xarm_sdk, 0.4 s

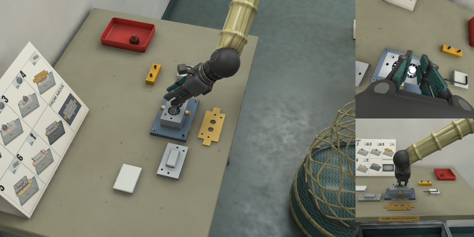R 858 58 93, 61 -22 -76, -34 -94 0, 22. Camera 931 1039 1132, -6 -65 -76, -100 8 0
arm.set_servo_cartesian([858.2, 58.3, 93.1, -179.8, -40.3, -20.0])
arm.set_gripper_position(164)

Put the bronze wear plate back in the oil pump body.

arm.set_servo_cartesian([858.3, 61.9, 122.0, -189.7, -30.8, -0.1])
arm.set_gripper_position(604)
